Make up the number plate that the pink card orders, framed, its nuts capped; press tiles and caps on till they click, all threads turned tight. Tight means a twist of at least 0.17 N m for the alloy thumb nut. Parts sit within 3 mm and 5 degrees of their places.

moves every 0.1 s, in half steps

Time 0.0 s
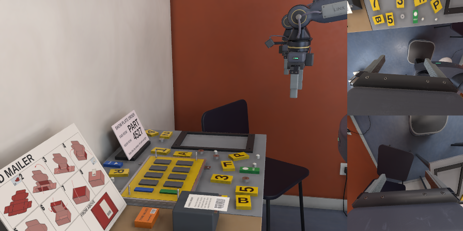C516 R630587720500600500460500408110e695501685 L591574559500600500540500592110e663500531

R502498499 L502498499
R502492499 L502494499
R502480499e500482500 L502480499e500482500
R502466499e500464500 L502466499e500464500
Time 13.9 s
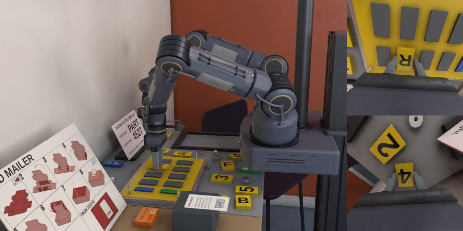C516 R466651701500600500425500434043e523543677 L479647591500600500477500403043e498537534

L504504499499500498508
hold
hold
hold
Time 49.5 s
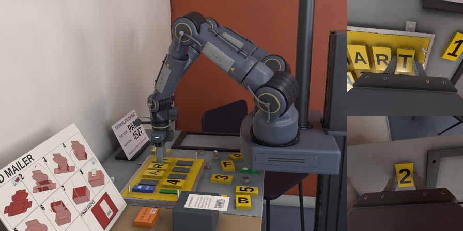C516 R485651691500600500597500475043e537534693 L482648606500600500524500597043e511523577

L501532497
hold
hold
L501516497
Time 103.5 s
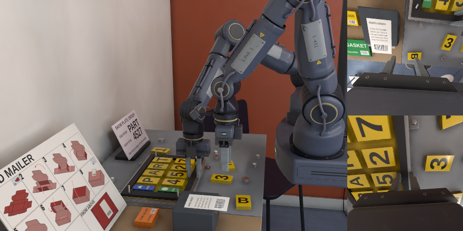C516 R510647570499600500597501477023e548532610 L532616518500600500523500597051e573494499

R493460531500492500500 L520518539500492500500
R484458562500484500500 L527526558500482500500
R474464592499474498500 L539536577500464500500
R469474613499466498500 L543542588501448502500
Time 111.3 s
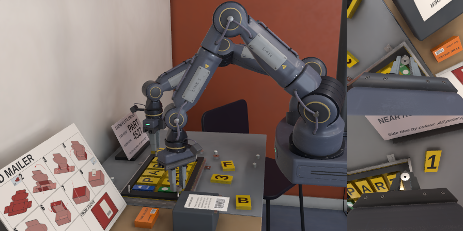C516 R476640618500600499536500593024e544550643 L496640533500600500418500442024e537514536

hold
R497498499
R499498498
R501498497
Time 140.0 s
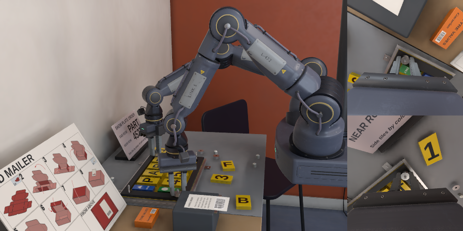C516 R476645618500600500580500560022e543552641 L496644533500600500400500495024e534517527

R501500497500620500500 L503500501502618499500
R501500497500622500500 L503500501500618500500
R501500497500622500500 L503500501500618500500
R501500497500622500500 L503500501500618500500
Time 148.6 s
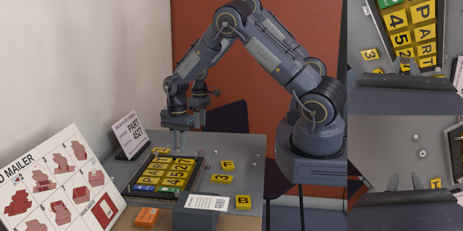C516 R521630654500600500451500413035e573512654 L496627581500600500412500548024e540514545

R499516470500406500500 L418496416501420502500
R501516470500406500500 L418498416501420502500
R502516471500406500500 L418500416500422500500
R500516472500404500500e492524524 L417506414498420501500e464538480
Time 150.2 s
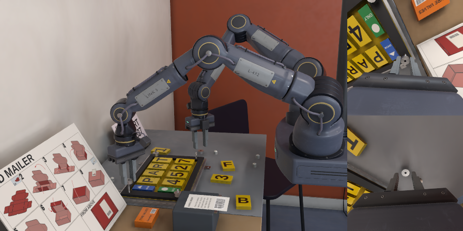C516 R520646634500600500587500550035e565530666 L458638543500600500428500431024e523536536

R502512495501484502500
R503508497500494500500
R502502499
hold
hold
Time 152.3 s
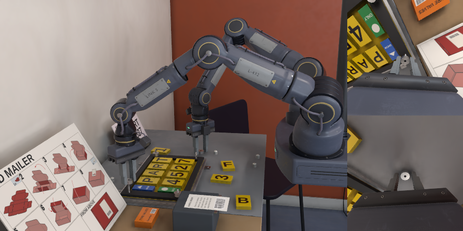C516 R521651634500600500584500554030e562534666 L458638543500600500428500431024e523536536

hold
hold
R503496501
R502486499
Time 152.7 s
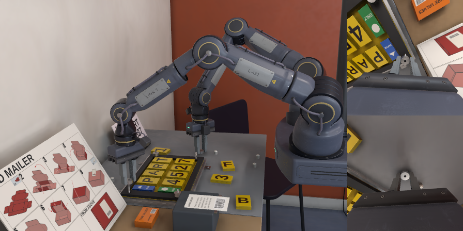C516 R521651634500600500584500554024e562534666 L458638543500600500428500431024e523536536

R501472497500498500500
R500450489500490500500e517480504
R498432477500478500500e520472503
R490424452500452500500e512476491
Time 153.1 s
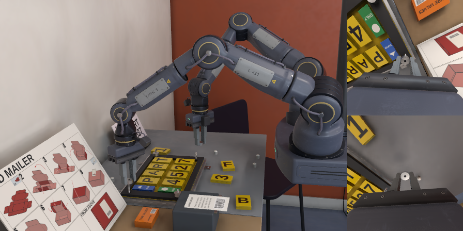C516 R520639631500600500577500564024e566529667 L458638543500600500428500431024e523536536

R484430427500428500500
R481456413500418500500
R482486417500420500500
R484514433500434500500
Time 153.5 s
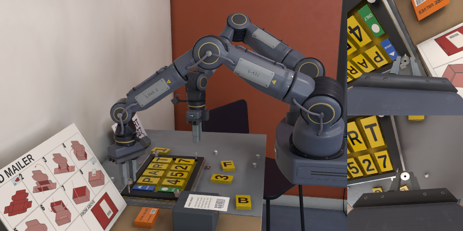C516 R516632613500600500529500596024e562529661 L458638543500600500428500431024e523536536

R490528452498452501500
R496528474498474501500
R501522491
hold
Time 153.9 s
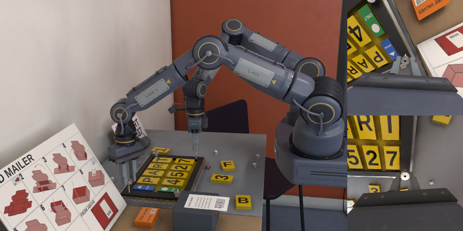C516 R515638609500600500512500599024e557534658 L458638543500600500428500431024e523536536

R502502499
hold
hold
R503502501 L500502500
R503504501 L499504498
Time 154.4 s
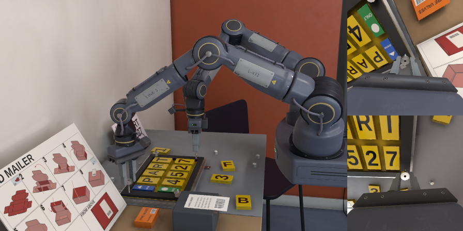C516 R515638609500600500512500599024e556535658 L457638543500600500428500431024e523536536

R503506501 L501506497
R502506499 L502506499
R502506499 L503506501
R502506499501498502500 L502506499
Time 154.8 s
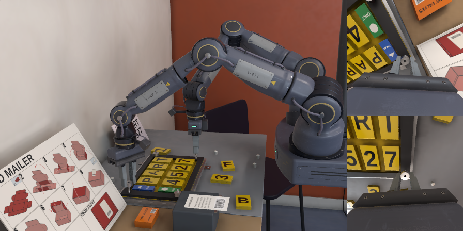C516 R515639608500600500513500599024e556535658 L457640543500600500428500431024e523537536

hold
R502500499500500500500
hold
hold
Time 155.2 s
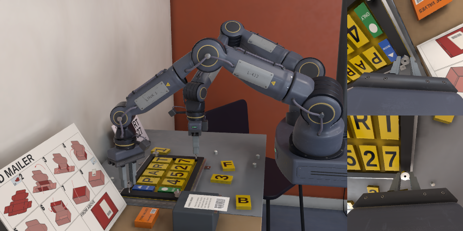C516 R515640608500600500512500599024e556536657 L457640543500600500428500431024e522538536

R503504501 L503504501
R503512501 L503510501
R502516499 L502514499
R502512499 L502514499
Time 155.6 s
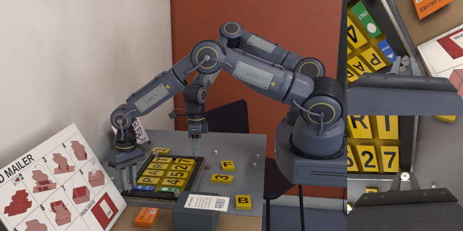C516 R515642609500600500512500599024e555537657 L457642543500600500428500431024e522539536

R502508499 L502510499
R502506499 L502506499
R502504499500504500500 L502502499500504500500
R502502499500510500500 L502500499500510500500
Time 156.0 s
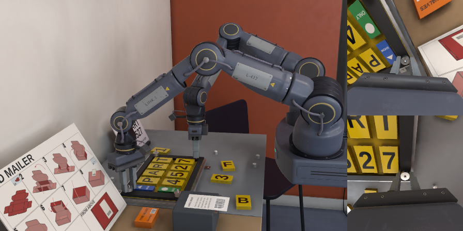C516 R515644609500600500514500599024e554538657 L457644543500600500426500432024e521540536

R502500499500524500500 L502500499501524502500
R502498499500544500500e499498496 L502500499500542500500
R502498499500574500500 L502500499500574500500
R502498499500598500500 L502500499500600500500
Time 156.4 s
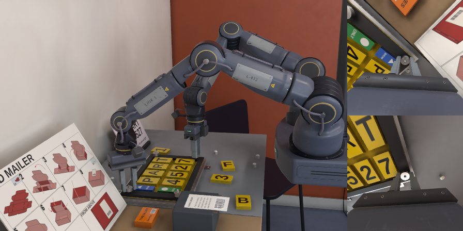C516 R515644608500600500545500589024e554537656 L457644543500600500409500459024e521540533

R502498499500610500500 L502500499500612500500
R502498499500612500500 L502500499500612500500
R502498499502614499500 L502500499500614500500
R502498499502614499500e498484473 L502500499500612500500
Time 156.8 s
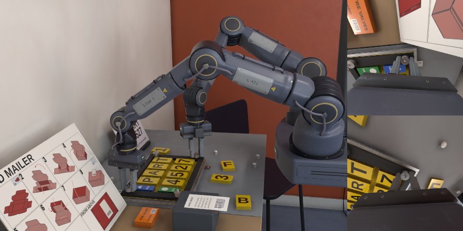C516 R515644608500600500599500516024e554531649 L457644543500600500414500550024e520540528

R502498499500614500500 L502500499500614500500
R502498499500614500500 L502500499500614500500
R502498499502616499500 L502500499500616500500
R504498499500614500500 L502500499500614500500
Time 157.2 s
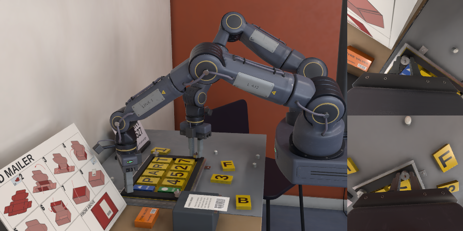C516 R514644608500600500577500436024e554527642 L457644543500600500481500598024e520542522

R504498499500612500500 L502500499500612500500e494518468
R504498499500614500500 L502500499500614500500
R504498499500614500500 L502500499500614500500
R504500499500614500500 L502500499500614500500
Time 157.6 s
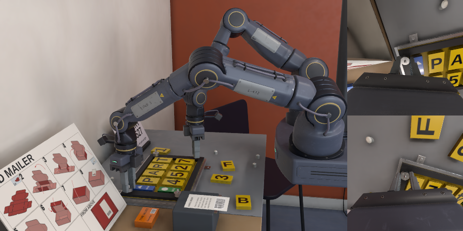C516 R514644609500600500503500400024e554523634 L457644543500600500561500579024e519544516

R504500499500614500500 L502500499500614500500
R504500499500614500500 L502500499500614500500
R504500499500612500500e499494464 L502500499500612500500
R504500499500614500500 L502500499500616500500
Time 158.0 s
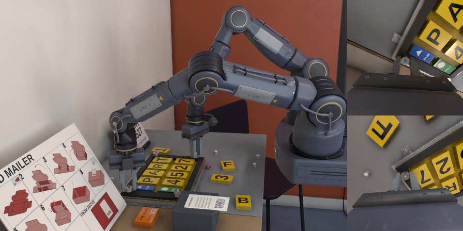C516 R515644609500600500426500433024e555520625 L457644543500600500600500506024e519546512

R504500499500614500500 L502500499500616500500
R503500497500612500500 L502500499500612500500
R501500497500614500500 L502500499500614500500
R501500497500608500500 L502500499500610500500
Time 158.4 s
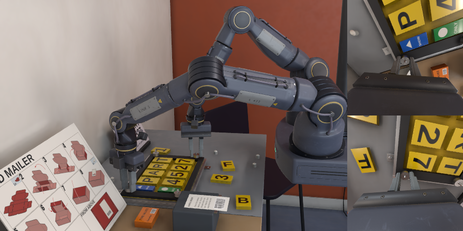C516 R515645609500600500401500510024e556519615 L457644543500600500571500429024e518549509

R501500497500594500500 L502500499500594500500
R501498497500574500500 L502500499500572500500
R501498497498552501500 L502500499500552500500
R501498497498532501500 L502500499500534500500
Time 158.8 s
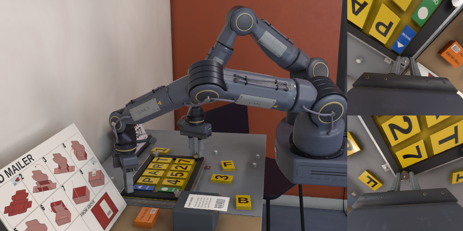C516 R515645609500600500417500556024e556519608 L457644543500600500529500404024e518551507

R501498497500516500500 L502500499500518500500
hold
hold
R501498497498494501510 L502500499498494501510
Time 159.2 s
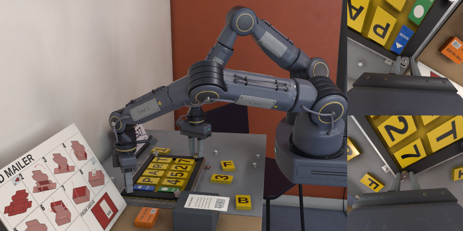C516 R515645609500600500420500561024e557519607 L457644543500600500523500403024e518551506

R501498497500488500509 L502500499500488500508
R501498497500474500500 L502500499500474500500e498508501
R501498497498454501500 L502500499500456500500
R503500501498424501500 L502500499500426500500
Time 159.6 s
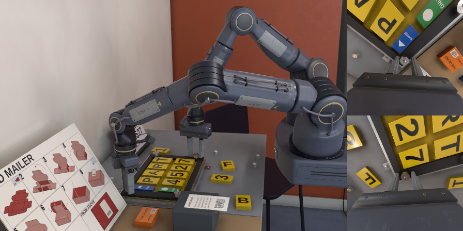C516 R514644608500600500407500538033e557519609 L457645542500600500548500412032e518551506

R503500503500400500500 L501496504500400500500
R503498501500388500500e492504550 L501496504498388501500
R503498501500382500500 L503496501498382501500
R503498501500384500500 L503496501500384500500
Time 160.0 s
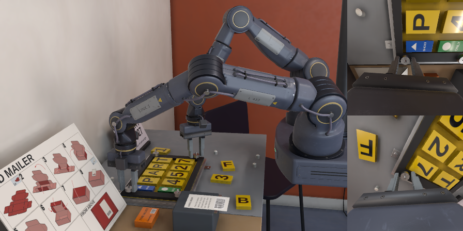C516 R515644608500600500411500455033e555519619 L457645543500600500598500478032e518548510

R503498501500386500500 L502498499500384500500
R502498499500386500500 L503498501500386500500
R503500501500384500500 L503498501500382500500e500494517
R503500501500386500500 L503498501500384500500
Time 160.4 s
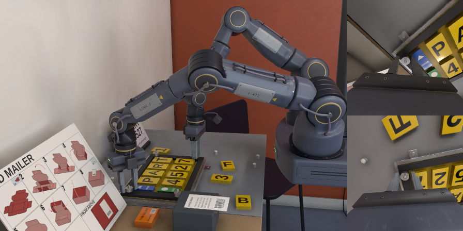C516 R515644608500600500475500403033e555521628 L457645543500600500581500559032e519545514

R503500501500386500500 L503498501500386500500
R502500499500384500500 L503496501500384500500
R503500501500386500500e496524549 L503498501500386500500
R503498501500386500500 L502498499500384500500
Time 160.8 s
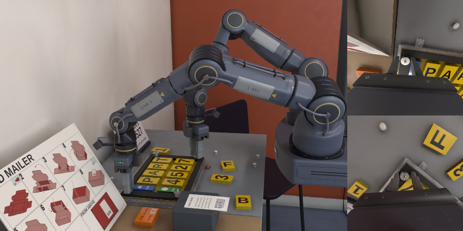C516 R515644608500600500558500418033e554525638 L457645543500600500507500600032e519543519

R503498501500386500500 L502498499500386500500
R502498499500384500500 L503498501500384500500
R502500499500386500500 L503498501500386500500
R502500499500386500500 L502498499500386500500
